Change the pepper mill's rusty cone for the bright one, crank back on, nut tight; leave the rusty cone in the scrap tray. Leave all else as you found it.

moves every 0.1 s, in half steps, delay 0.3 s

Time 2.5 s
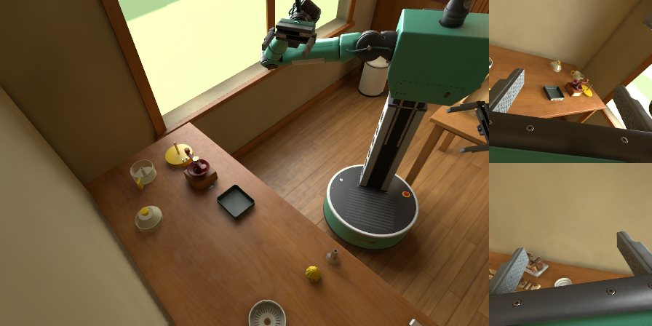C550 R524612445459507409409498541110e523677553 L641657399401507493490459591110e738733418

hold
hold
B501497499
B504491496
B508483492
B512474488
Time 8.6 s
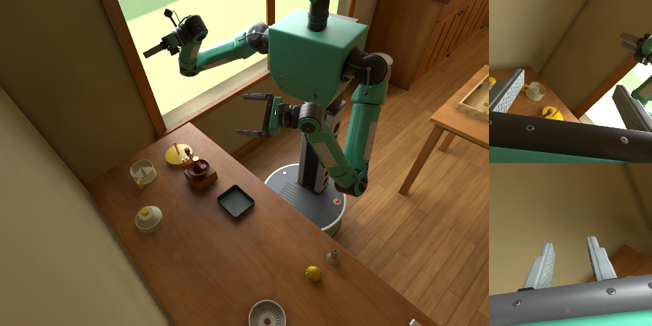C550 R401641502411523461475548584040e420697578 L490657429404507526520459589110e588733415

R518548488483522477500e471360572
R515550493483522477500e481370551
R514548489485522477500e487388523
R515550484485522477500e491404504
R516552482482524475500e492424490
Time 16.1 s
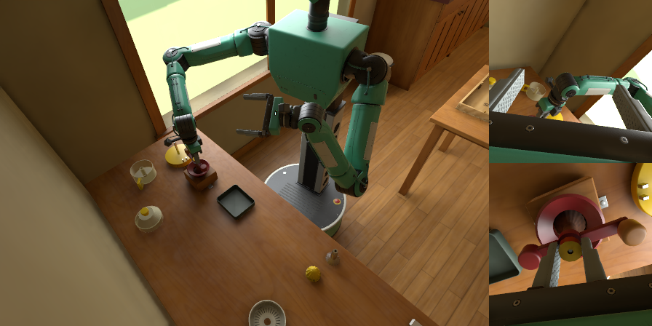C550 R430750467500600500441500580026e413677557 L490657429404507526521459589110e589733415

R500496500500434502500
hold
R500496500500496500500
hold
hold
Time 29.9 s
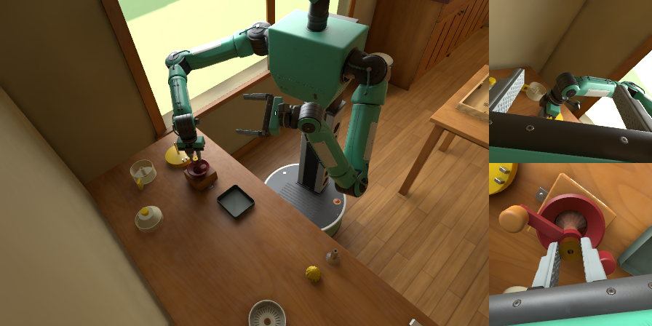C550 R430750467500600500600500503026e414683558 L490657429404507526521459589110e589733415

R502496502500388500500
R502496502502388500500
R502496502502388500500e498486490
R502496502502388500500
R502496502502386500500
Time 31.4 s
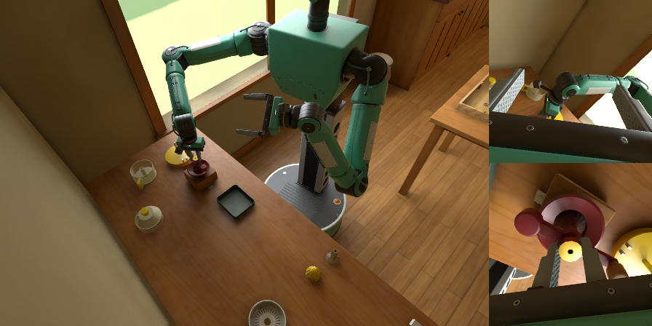C550 R430750467500600500400500508026e413675557 L490657429404507526521459589110e589733415

R502496500500500500512
hold
hold
hold
R503500503500524502500e499494496
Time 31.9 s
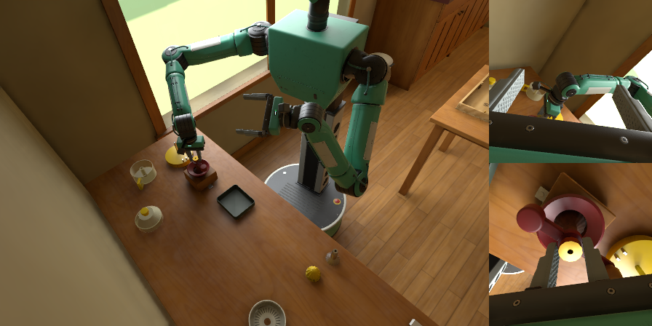C550 R430750467500600500400500504038e413675556 L490657429404507526521459589110e589733415

R502498502500568502500
R502498500498600500500
R502498502498612500500
R502498502500612500500e502508498
R502498502500612502500
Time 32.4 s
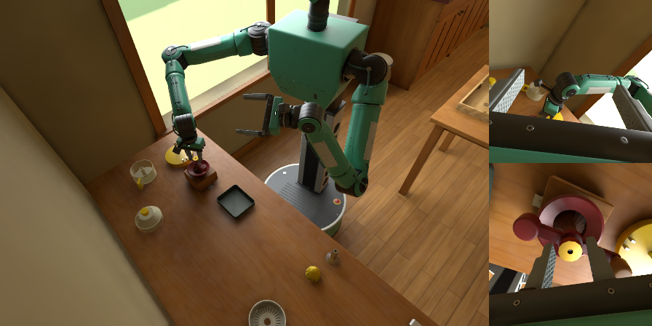C550 R430749467499600500406499535038e413675556 L490657429404507526521459589110e589733415

R502498500500612502500
R504498501498612500500
R502498502498612500500e502508498
R502498502500612500500
R502498502500612500500
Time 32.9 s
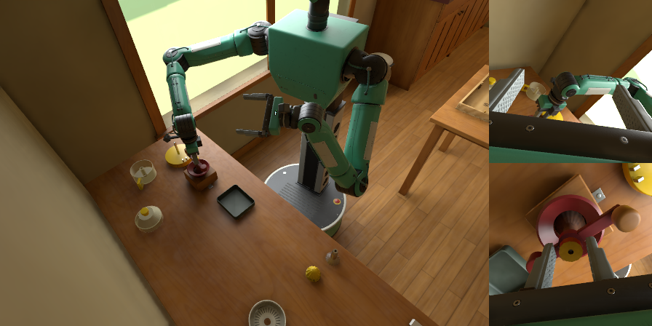C550 R430750467499600500481500598038e413678557 L490657429404507526521459589110e589733415

R502498502500612502500
R502498500498612502500e502508498
R502498500498612500500
R502498502500612500500
R502498502500612500500e503510493
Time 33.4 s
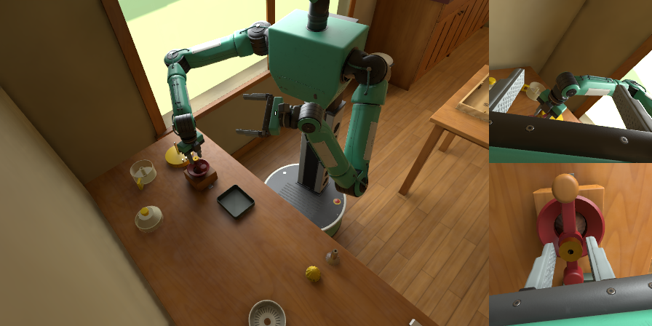C550 R430750467499600500575500567038e414680558 L490657429404507526520459589110e589733415

R502498502498612500500
R502498500498614500500
R504498501500612500500
R502496500500612502500e503510493
R502498502500612502500
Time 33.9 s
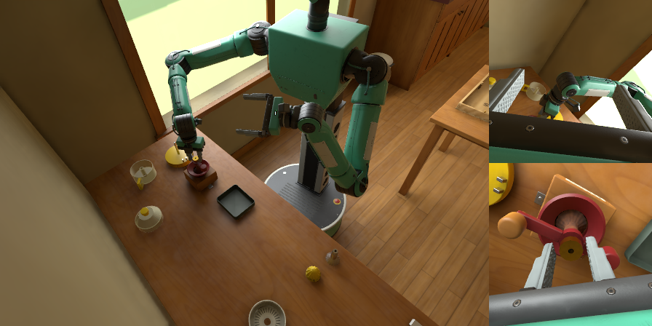C550 R430750467500600500596500471038e414683558 L490657429404507526521459589110e589733415

R502498500498612500500
R504498501498612500500e503512497
R502498502498612500500
R502498502500612500500
R502498502500612500500e503512497
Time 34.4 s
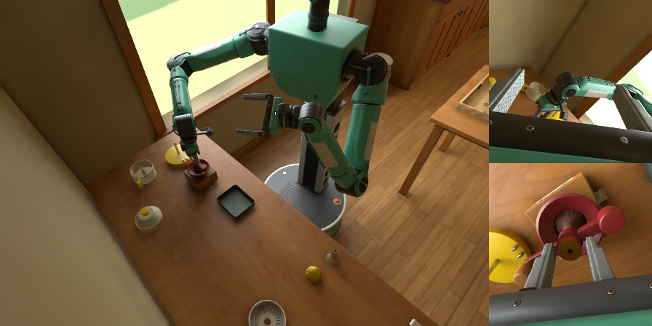C550 R430750467499600500534500406038e415686559 L490657429404507526521459589110e589733415

R504498499498612502500
R502498500498612502500
R502498502500588500500
R502498502500544500500
hold
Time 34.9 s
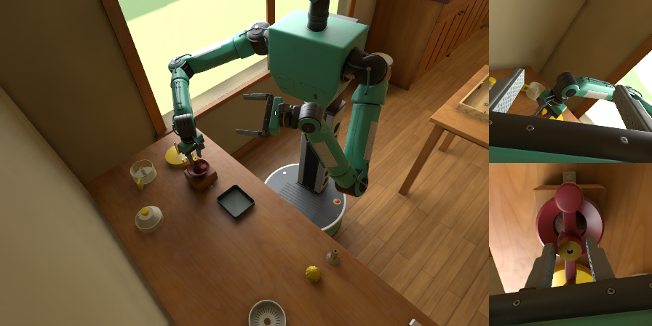C550 R430750467499600500430499429038e416689559 L490657429404507526521459589110e589733415

hold
R502498502500500500477
hold
hold
hold
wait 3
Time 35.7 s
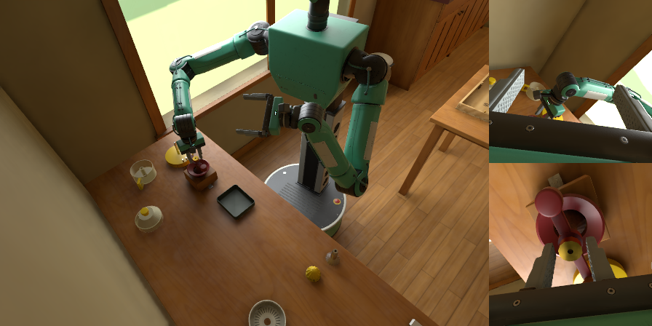C550 R430750467500600500412500453038e417691559 L490657429404507526521459589110e589733415

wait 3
R502498500500454500500e495488497
R502498500500408500500
R502498500500388500500
R502498500500388500500
R502498500500388500500e496484493
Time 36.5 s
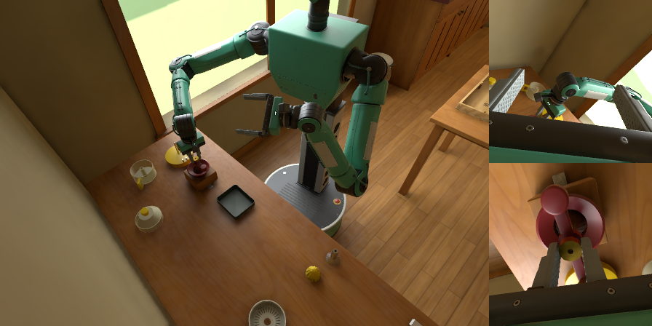C550 R430750467500600500418500443026e416690559 L490657429404507526521459589110e589733415

R502498502502388500500
R502498502502388500500
R502498502502388500500
R502498502502388500500
R502498502502388500500e496484491
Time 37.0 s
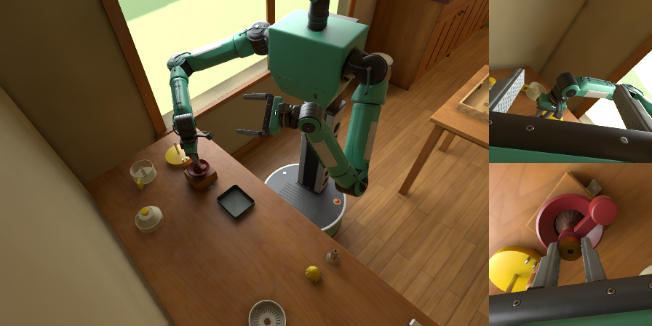C550 R430749467499600500516500401026e415686559 L490657429404507526521459589110e589733415

R502498502502388500500
R502498502502388502500
R502498502502388502500
R502498500502388500500
R502498500502388500500e497486488
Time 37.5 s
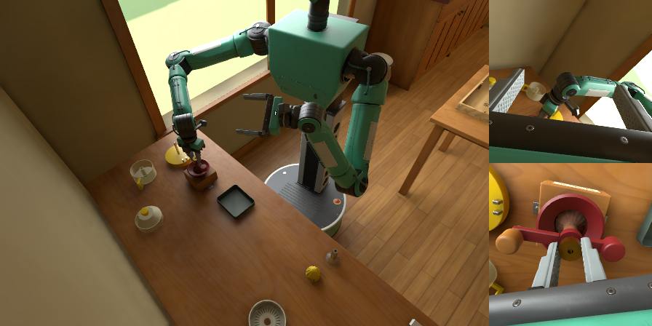C550 R430749467500600499593500463026e414683558 L490657429404507526520459589110e589733415

R502498500500386500500
R502498500500388500500
R502498502500388500500
R502498502500388500500e498490492
R502498500502388500500
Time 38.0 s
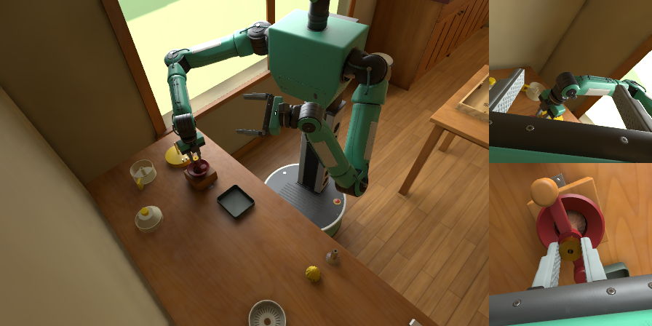C550 R430749467500600500580500561026e414680558 L490657429404507526521459589110e589733415

R502498500502388500500
R502498500500388500500e498488492
R502498500500388500500
R502498500502388500500
R502496500502388500500
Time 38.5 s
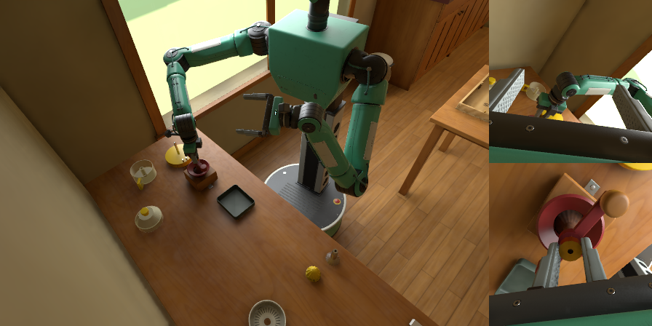C550 R430749467500600500490500599026e413678557 L490657429404507526521459589110e589733415

R502496500500386500500
R502496500500388500500e499490494
R502496500500396500500
R502496500500434500500
R502496500500474500500
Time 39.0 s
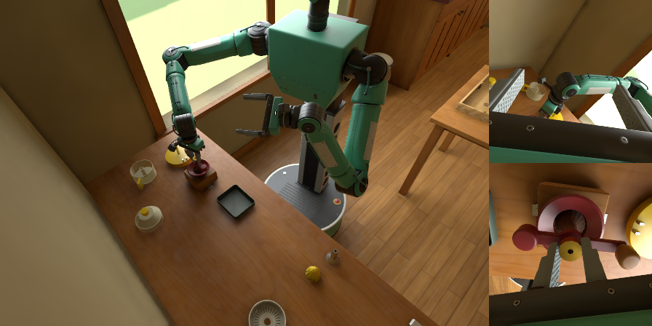C550 R430749467500600500409500542026e413676557 L490657429404507526521459589110e589733415

hold
hold
R502498500500500500512
hold
hold
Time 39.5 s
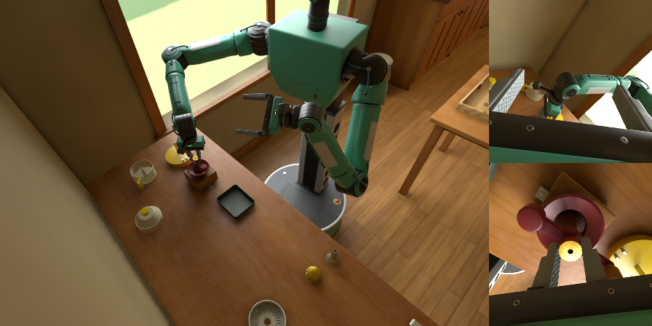C550 R430749467500600500400500503026e413675556 L490657429404507526521459589110e589733415

hold
R502498502500508500500
R502498502500546500500
R502498502500586502500e501504494
R502498502500606502500
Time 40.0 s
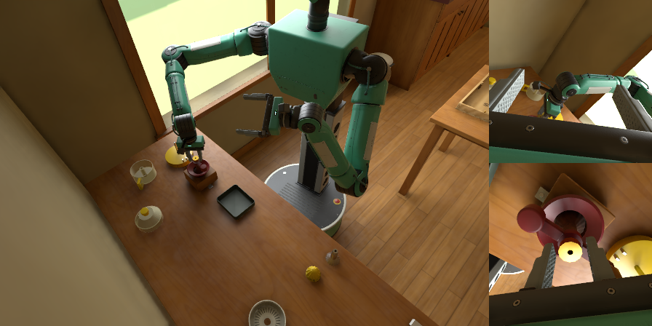C550 R430749467500600500400500504038e413675556 L490657429404507526521459589110e589733415

R504498501498608500500
R502498502498610500500e502510500
R502498502500610502500
R502498500500610502500
R502500502498610500500e502508498
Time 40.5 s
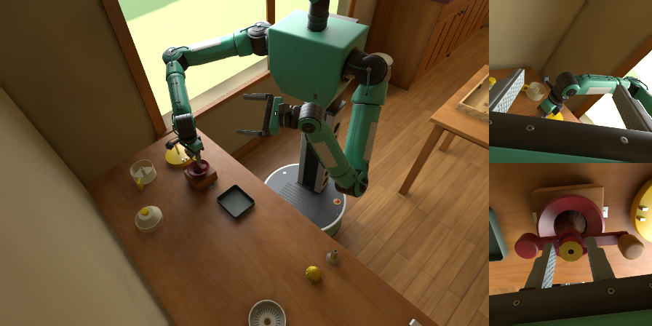C550 R430749467500600500434500575038e413676557 L490657429404507526520459589110e589733415

R502498502498612500500
R502496502500610500500
R502498502500610500500
R502498500500610502500e501506496
R502498500498610502500
